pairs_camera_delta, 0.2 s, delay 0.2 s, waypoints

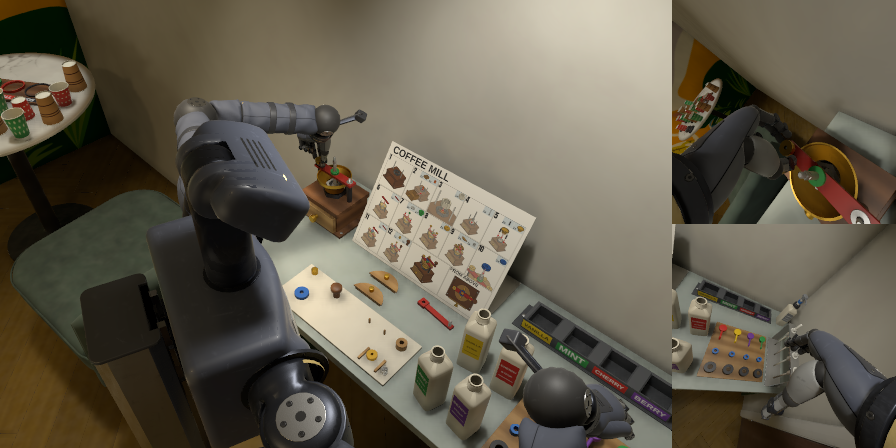R 347 302 829, 1 72 70, 91 -29 28, 96, tips 15 -12 123, 21 106 124, 4 106 125, -13 107 122, -28 104 102. L -44 -183 1584, 3 72 70, 36 64 -68, 28, tips 15 -26 124, 24 -69 126, 7 -68 125, -10 -40 66, -21 -39 59. Base. Camera 1939, -1 -72 -70

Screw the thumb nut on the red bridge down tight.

R: position x=-1 y=+1 z=+1 rotation rx=+0.0 ry=+0.0 rz=+0.1 | L: position x=+0 y=+1 z=+1 rotation rx=-0.9 ry=-31.0 rz=-29.0 grip=-1 thumb thumb_x=-1 thumb_y=-1 thumb_z=+0 middle middle_x=+0 middle_y=+1 middle_z=+0 ring ring_x=+0 ring_y=+0 ring_z=+0 little little_x=+0 little_y=+0 little_z=+0 | base forward=+0 left=+0 turn_left=+0.0
